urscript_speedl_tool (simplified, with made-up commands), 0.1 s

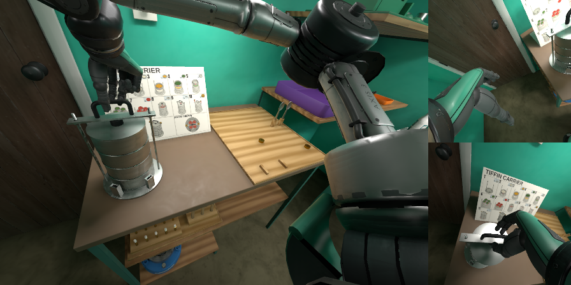R -216 173 330, -22 97 -8, -6 6 100, 27, tips 15 26 124, 24 68 125, 6 68 125, -10 39 64, -21 39 58. L -412 158 76, 0 100 0, 57 0 -82, 96, tips 15 12 123, 21 -106 124, 4 -106 125, -13 -107 122, -28 -104 102. Base. Head -35 29. Camera 440, 7 62 78, 99 -12 0

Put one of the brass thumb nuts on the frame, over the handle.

right: speedl(in_tool([-0.106, 0.051, -0.116, 0.03, -0.09, -0.07]), a=5)
right: rq_move(183)
right: set_thumb([0.000, 0.000, 0.000])
right: set_index([0.000, 0.000, 0.000])
right: set_middle([0.000, 0.000, 0.000])
right: set_ring([0.000, 0.012, -0.004])
right: set_little([0.000, 0.000, 0.000])
left: speedl(in_tool([0.000, 0.000, 0.000, 0.00, 0.00, 0.00]), a=5)
left: rq_move(0)
left: set_thumb([0.000, 0.000, 0.000])
left: set_index([0.000, 0.000, 0.000])
left: set_middle([0.000, 0.000, 0.000])
left: set_ring([0.000, 0.000, 0.000])
left: set_little([0.000, 0.000, 0.000])
set_base([0.000, 0.000, 0.00])
set_head([0.00, 0.00])
